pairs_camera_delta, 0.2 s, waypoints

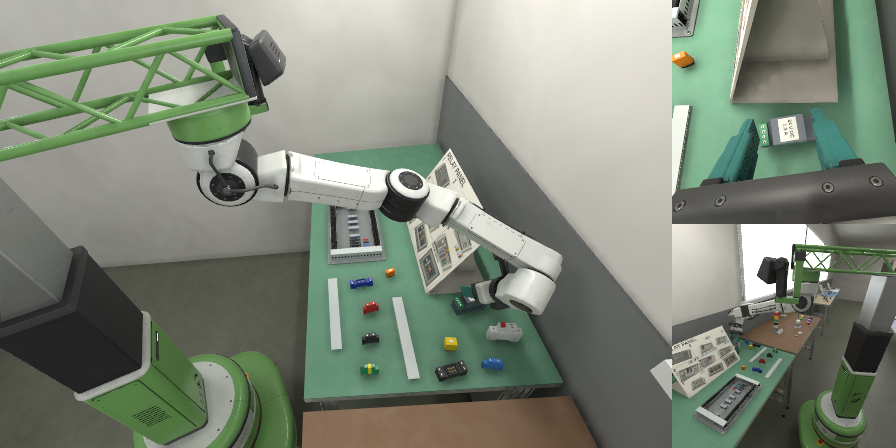R 390 178 894, -6 16 99, 98 -19 9, 57. Base. Camera 877, -9 -73 -68

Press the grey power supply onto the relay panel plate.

position x=+6 y=+20 z=+19 | base forward=+0 left=+0 turn_left=+0.0
